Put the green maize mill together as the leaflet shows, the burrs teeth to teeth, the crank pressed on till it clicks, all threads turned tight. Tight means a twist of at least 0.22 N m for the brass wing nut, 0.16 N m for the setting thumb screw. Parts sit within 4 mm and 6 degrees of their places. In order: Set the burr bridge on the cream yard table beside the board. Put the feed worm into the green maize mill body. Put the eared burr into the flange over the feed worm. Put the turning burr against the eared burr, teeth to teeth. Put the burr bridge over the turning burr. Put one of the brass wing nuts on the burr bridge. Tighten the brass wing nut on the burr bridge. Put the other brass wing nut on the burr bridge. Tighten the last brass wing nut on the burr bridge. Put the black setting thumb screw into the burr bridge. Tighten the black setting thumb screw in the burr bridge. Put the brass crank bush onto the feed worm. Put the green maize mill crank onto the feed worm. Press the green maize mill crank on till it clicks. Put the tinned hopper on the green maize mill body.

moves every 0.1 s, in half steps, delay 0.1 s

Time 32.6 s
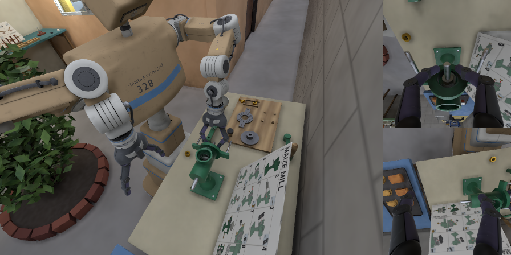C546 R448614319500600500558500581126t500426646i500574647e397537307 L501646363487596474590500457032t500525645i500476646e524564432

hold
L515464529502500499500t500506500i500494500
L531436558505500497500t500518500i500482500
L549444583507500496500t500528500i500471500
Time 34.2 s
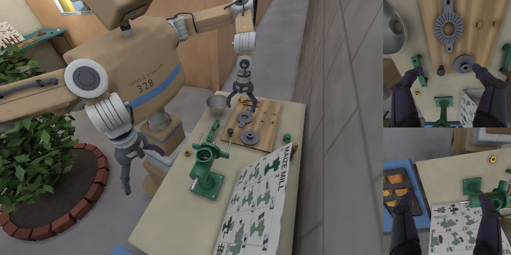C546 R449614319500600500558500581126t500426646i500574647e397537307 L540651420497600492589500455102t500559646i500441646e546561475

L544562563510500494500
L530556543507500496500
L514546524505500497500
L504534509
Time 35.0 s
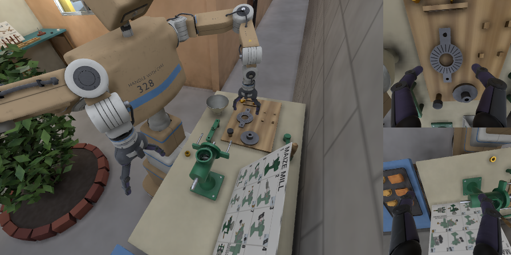C546 R449614319500600500558500581126t500426646i500574647e397538307 L550670434500600500589500454102t500559646i500441646e547570479

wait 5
L498496499
hold
hold
L498498501
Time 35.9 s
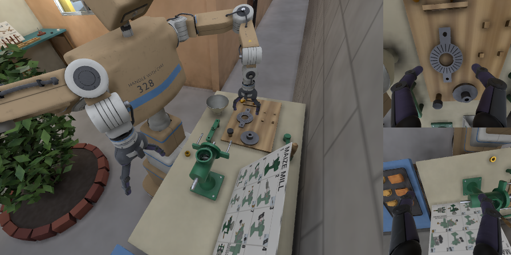C546 R449614319500600500558500581126t500426646i500574647e397538307 L550670434500600500589500454102t500559646i500441646e547571479

hold
L498504501
L495532503
L495560503
L497562503
L499542502
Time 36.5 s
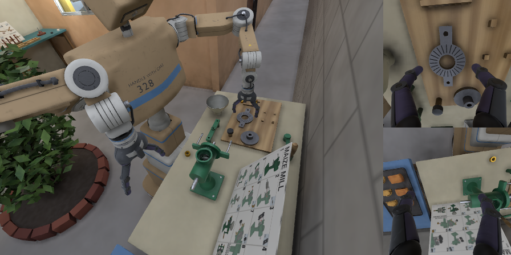C546 R449614319500600500558500581126t500426646i500574647e397538307 L549676434500600500589500454102t500559646i500441646e547575478

L498520501
L498504501
hold
hold
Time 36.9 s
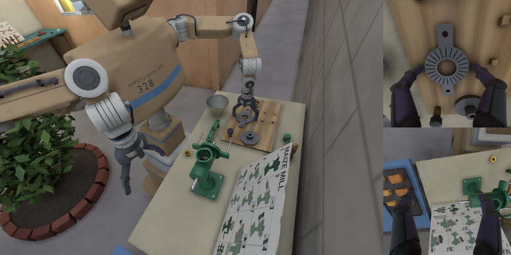C546 R448614319500600500558500581126t500426646i500574647e397538307 L549682434500600500589500454102t500559646i500441646e546578477

Lt500493500i500506501
hold
Lt500494500
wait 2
Lt500501501i500502501
Lt500485501i500528501
Lt500467497i500553492
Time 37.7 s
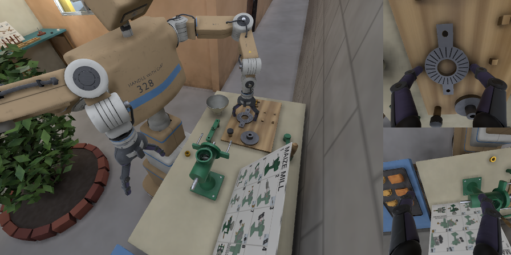C546 R449614319500600500558500581126t500426646i500574647e397538307 L549682434500600500589500454098t500556646i500441646e546578477

Lt500454491i500569480
hold
Lt500456488i500563477
Lt500456488
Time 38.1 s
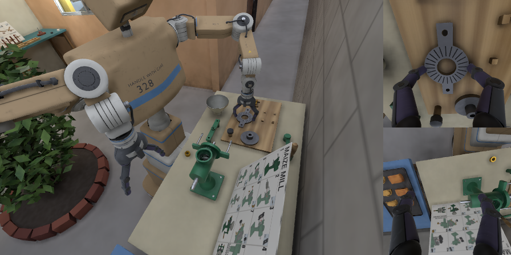C546 R448614319500600500558500581126t500426646i500574647e397538307 L549681434500600500589500454082t500548646i500450647e546578477

hold
hold
L499480504498496501500
L497456503497492505500
L497440497494486515500i500564476
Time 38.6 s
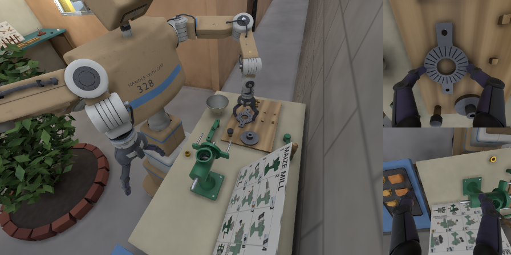C546 R449614319500600500558500581126t500426646i500574647e397538307 L549681434499600500589501454081t500548646i500450647e547578477

L492442492492482525500
L488448484490478530500
L483454479488476532500
L479460476488476532500
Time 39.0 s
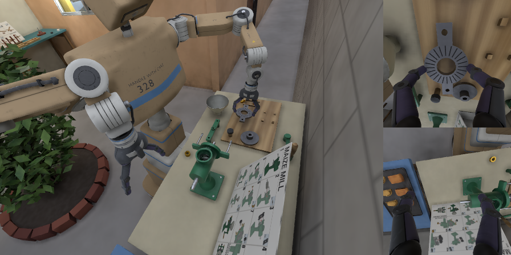C546 R449614319500600500558500581126t500426646i500574647e397538307 L548671433487599495593510464081t500548646i500450647e547574482

L477464476490478530500
L474468473490478532500
L474470473490476532500
L474472473490476530500
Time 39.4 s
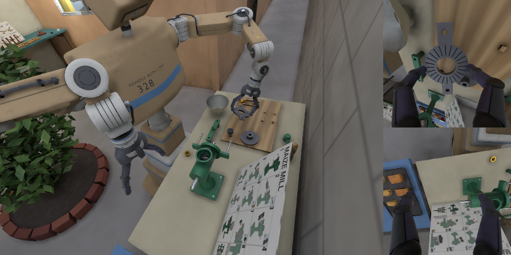C546 R449614319500600500558500581126t500426646i500574647e397538307 L543664426465592482593531479081t500548646i500450647e547574485

L473474470490478530500
L471476468488478532500e499516504
L471478470488478530500
L471478470488476530500
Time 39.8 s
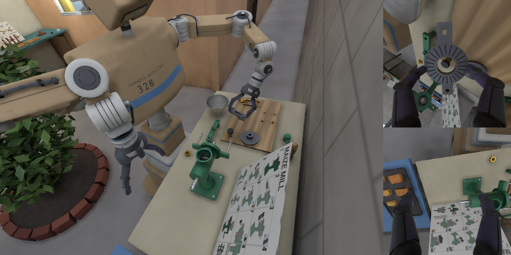C546 R449614319500600500558500581126t500426646i500574647e397538307 L537659419450581469586550491081t500548646i500450647e547578486

L471480470490476532500
L469480467490476532500
L470482465488476532500
L469484467488476532500
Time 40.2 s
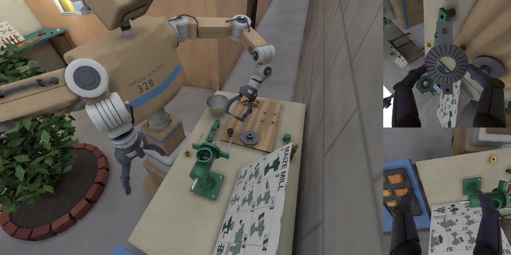C546 R449614319500600500558500581126t500426646i500574647e397537307 L531655412440566454574567501080t500548646i500451647e546584490

L469484467488478530500
L469484467488478530500
L468486465488476532500
L468488465490476532500
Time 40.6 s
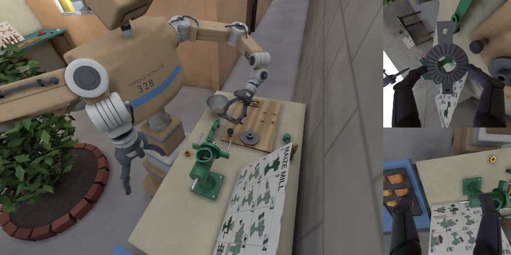C546 R449614319500600500558500581126t500426646i500574647e397537307 L525652404437548439557582505080t500548646i500451646e544593494

L468488465490476532500
L468488465488476530500
L468490463488476530500
L468490463488476532500
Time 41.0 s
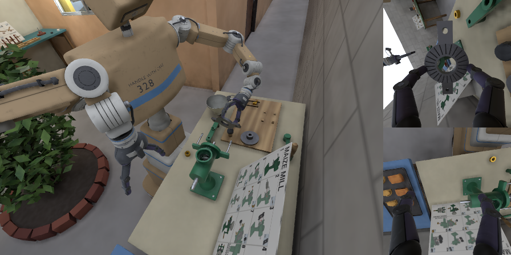C546 R449614319500600500558500581126t500426646i500574647e397537307 L520650398439532428539592507080t500548646i500451646e539603498

L468490463488476532500
L469492461488476530500
L469494459488476530500
L474496466490480524500
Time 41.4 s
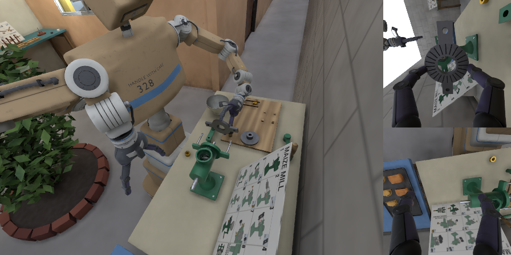C546 R449614319500600500558500581126t500426646i500574647e397537307 L514648388448511415515599504080t500548646i500451646e532614499

L481496477493486519500
L485496479
L487496480
L488496482
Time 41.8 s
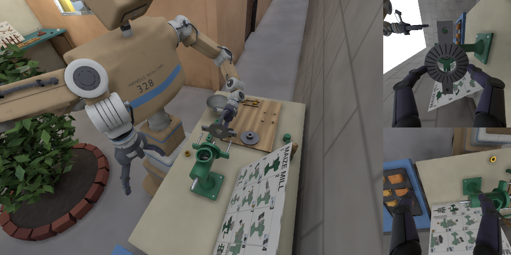C546 R449614319500600500558500581126t500426646i500574647e397537307 L510648382456500410501600500080t500548646i500451646e526622497

L490496489
L495496495
hold
hold
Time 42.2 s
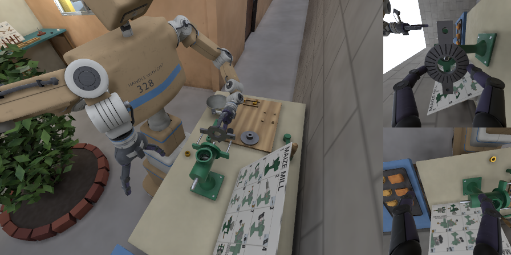C546 R449614319500600500558500581126t500426646i500574647e397537307 L509648379456500410501600500080t500548646i500451646e526623495

hold
L500494492499504502500
L502492484499508504500
L500492484
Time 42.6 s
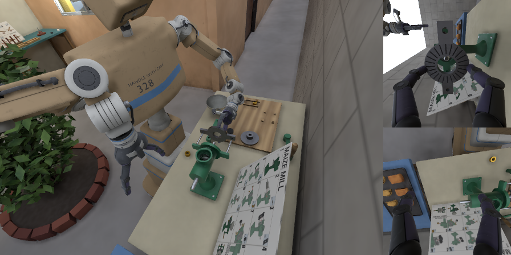C546 R449614319500600500558500581126t500426646i500574647e397537307 L509648378455500411500600500080t500548646i500451646e526623494

L497494489
L492496492
L492496492
L494496490
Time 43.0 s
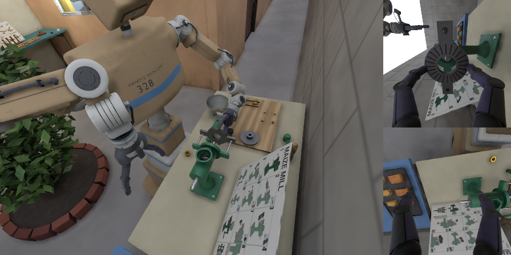C546 R449614319500600500558500581126t500426646i500574647e397537307 L508647375453499412499600499080t500548646i500451646e527623490

L494496490
hold
hold
hold
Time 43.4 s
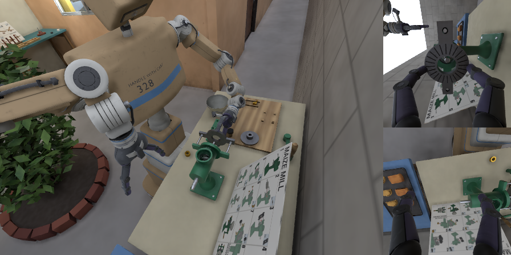C546 R449614319500600500558500581126t500426646i500574647e397537307 L507647374453499412499600500080t500548646i500451646e526623488

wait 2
L491496485498502499500
L483496469
L478494457
L478494457
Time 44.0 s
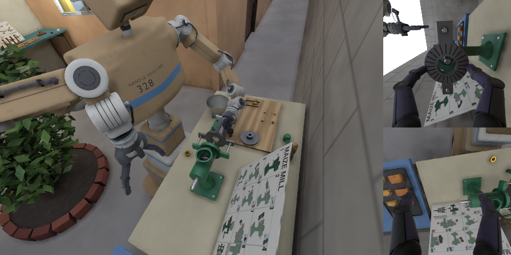C546 R449614319500600500558500581126t500426646i500574647e397537307 L506647371452499412499600499080t500548646i500451646e526624485

L478496459
L479496463
L484494473
L491494487
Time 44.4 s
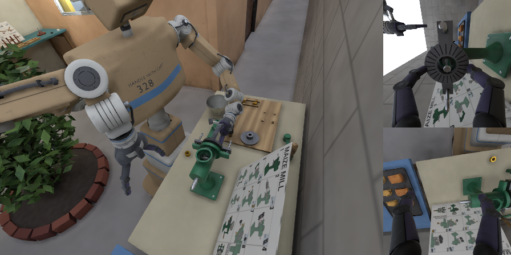C546 R449614319500600500558500581126t500426646i500574647e397537307 L502647362452499412499600499080t500548646i500451646e524625477

L497496497
hold
hold
hold
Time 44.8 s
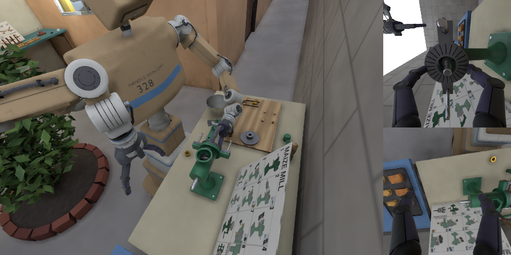C546 R449614319500600500558500581126t500426646i500574647e397537307 L501647360452499412500600499080t500548646i500451646e523625475

Lt500477498i500535495
Lt500500501i500500501
Lt500502500i500498500
Lt500503500i500496500
Lt500508500i500490500
L499498502t500508500i500493500
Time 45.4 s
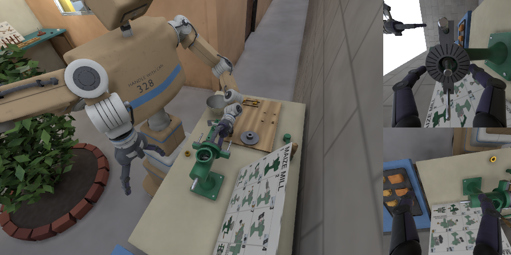C546 R449614319500600500558500581126t500426646i500574647e397537307 L501647359452499412500600499089t500553646i500448647e523625475

Lt500505500
Lt500501500
Lt500499500
hold
Lt500499500
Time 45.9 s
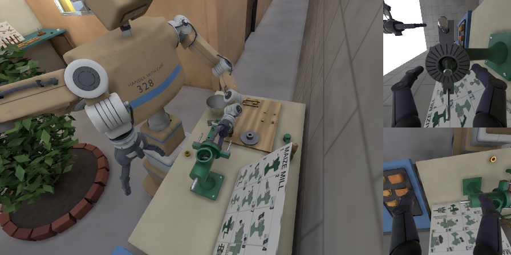C546 R449614319500600500558500581126t500426646i500574647e397537307 L501647359453499412499600499100t500558646i500442647e523625475

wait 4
L499498504
L501498504
hold
hold
hold
L518496544t500488500i500511500e516490535
L537498582502500499500
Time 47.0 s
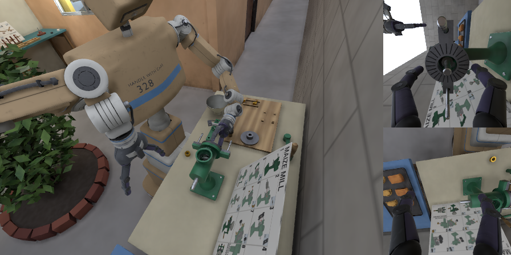C546 R449614319500600500558500581126t500426646i500574647e397537307 L501647360453499412499600499100t500558646i500442647e523625475

L544498594505502495500i500511500
L540498578509506488500t500496500i500512500
L536498553515512481500t500497500i500512500
L533500533521514474500t500495500i500512500
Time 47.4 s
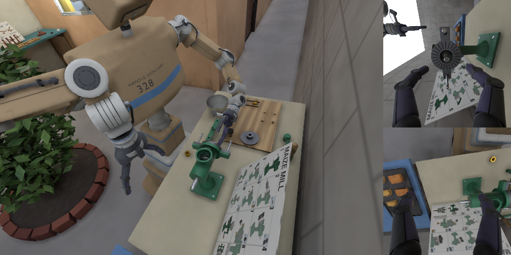C546 R449614319500600500558500581126t500426646i500574647e397537307 L509647376452504413503600503074t500546646i500456647e529620489

L533500525524514471500t500493500i500506500
L531502523524514471500t500490500i500505500
L532504521524514471500t500489500i500504500
L532504519526516472500t500491498i500517496
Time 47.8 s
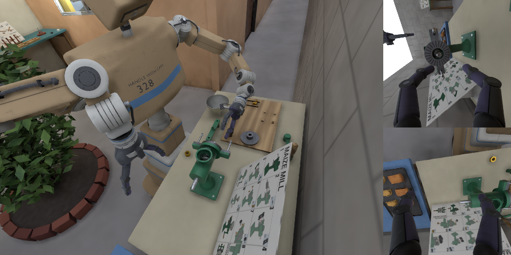C546 R449614319500600500558500581126t500426646i500574647e397537307 L516649382447527419522596517056t500538646i500466647e537609491

L533504517526514470500t500496500i500502500
L533504517526514470500t500487497i500517495
L533506517526514470500t500500501i500494502
L531506516526514472500
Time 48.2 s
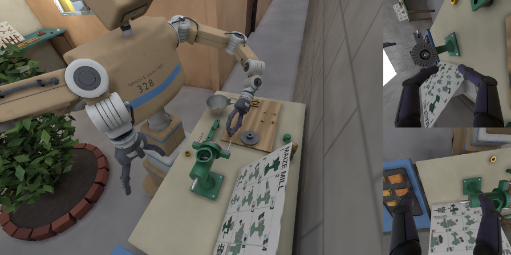C546 R449614319500600500558500581126t500426646i500574647e397537307 L523651385448551432543585530034t500527645i500477645e542598486

L531506516524514471500i500490502
L531508514524514471500
L531508514526514472500
L531510514526514470500
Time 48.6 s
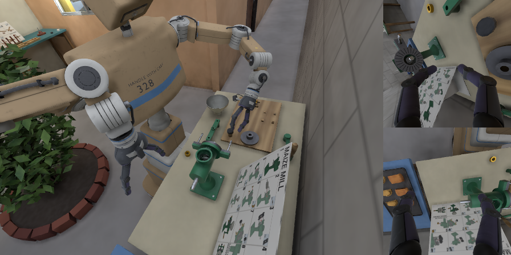C546 R449614319500600500558500581126t500426646i500574647e397537307 L529653389453569445560571537042t500530646i500471647e545589478

L529510514526514470500
L529512514526514470500
L529512514524514471500
L528512513524514471500
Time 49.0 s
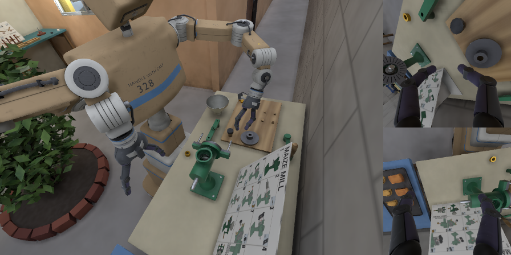C546 R449614319500600500558500581126t500426646i500574647e397537307 L536656391464586463576550541043t500530646i500470646e544580467

L528514513525512469500
L528516511525512469500
L526520511526514470500
L522522510524514471500
